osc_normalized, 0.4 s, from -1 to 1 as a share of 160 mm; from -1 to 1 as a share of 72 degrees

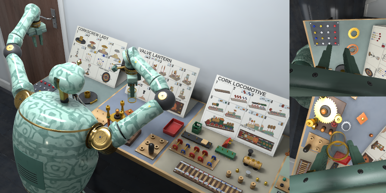R 470 -142 259, 1 0 -100, 77 64 0, 45. L 516 579 284, -1 0 -100, 97 -26 -1, 28. Base. Camera -683 -953 1299, 67 43 -60, 55 -84 2

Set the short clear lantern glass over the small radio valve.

[-0.385, 0.245, -0.092, -0.001, -0.001, -0.056, 0.25, 0.000, 0.000, 0.000, 0.000, 0.000, 0.000, 0.49, 0.000, 0.000, 0.000]
